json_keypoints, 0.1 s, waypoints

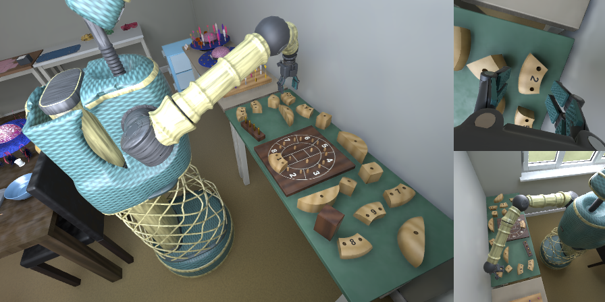R 831 207 89, -1 0 -100, 100 -5 -1, 77. Base. Camera 197 -810 803, 13 69 -71, 93 -33 -15
{"arm": {"points": [831.6, 207.2, 208.5, 782.2, 209.6, 88.9, 879.1, 205.0, 88.2]}, "base": [0.0, 0.0, 0.000]}

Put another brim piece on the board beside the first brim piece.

{"arm": {"points": [833.0, 208.5, 204.0, 784.6, 211.1, 84.0, 881.5, 206.5, 84.0]}}
